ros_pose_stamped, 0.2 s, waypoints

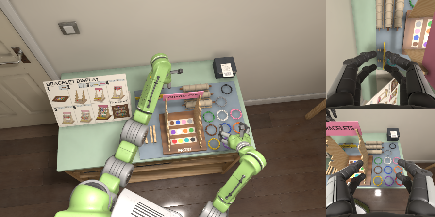R 580 -216 303, 69 33 -64, 44 -90 1, 78, tips 19 -47 147, 18 47 147, -18 47 146, -18 -47 147. L 742 155 277, 28 0 -96, -88 -39 -26, 18, tips 18 17 146, 18 -17 147, -18 -17 147, -18 17 146. Base. Camera 67 -51 1474, 40 13 -91, 32 -95 1
right_pose: {position: {x: 0.5796, y: -0.2159, z: 0.3034}, orientation: {x: -0.882, y: -0.207, z: -0.415, w: 0.090}}
right_gripper: {position: 0.0784}
right_thumb: {thumb_x: 0.0186, thumb_y: -0.0473, thumb_z: 0.1467}
right_index: {index_x: 0.0184, index_y: 0.0471, index_z: 0.1469}
right_middle: {middle_x: -0.0184, middle_y: 0.0471, middle_z: 0.1464}
right_ring: {ring_x: -0.0184, ring_y: -0.0468, ring_z: 0.1465}
left_pose: {position: {x: 0.7425, y: 0.1552, z: 0.2771}, orientation: {x: -0.826, y: 0.545, z: -0.121, w: 0.077}}
left_gripper: {position: 0.0182}
left_thumb: {thumb_x: 0.0184, thumb_y: 0.0173, thumb_z: 0.1464}
left_index: {index_x: 0.0184, index_y: -0.0169, index_z: 0.1466}
left_middle: {middle_x: -0.0184, middle_y: -0.0172, middle_z: 0.1467}
left_ring: {ring_x: -0.0184, ring_y: 0.0170, ring_z: 0.1464}
base: {forward: 0.0000, left: 0.0000, turn_left: 0.000}

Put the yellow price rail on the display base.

right_pose: {position: {x: 0.5801, y: -0.2163, z: 0.3031}, orientation: {x: -0.882, y: -0.207, z: -0.415, w: 0.090}}
right_gripper: {position: 0.0779}
right_thumb: {thumb_x: 0.0186, thumb_y: -0.0470, thumb_z: 0.1467}
right_index: {index_x: 0.0184, index_y: 0.0470, index_z: 0.1469}
right_middle: {middle_x: -0.0184, middle_y: 0.0479, middle_z: 0.1463}
right_ring: {ring_x: -0.0184, ring_y: -0.0472, ring_z: 0.1465}
left_pose: {position: {x: 0.7450, y: 0.2086, z: 0.1779}, orientation: {x: -0.826, y: 0.544, z: -0.125, w: 0.079}}
left_gripper: {position: 0.0179}
left_thumb: {thumb_x: 0.0184, thumb_y: 0.0174, thumb_z: 0.1464}
left_index: {index_x: 0.0184, index_y: -0.0169, index_z: 0.1465}
left_middle: {middle_x: -0.0184, middle_y: -0.0172, middle_z: 0.1466}
left_ring: {ring_x: -0.0184, ring_y: 0.0174, ring_z: 0.1467}
base: {forward: -0.0001, left: 0.0001, turn_left: 0.000}
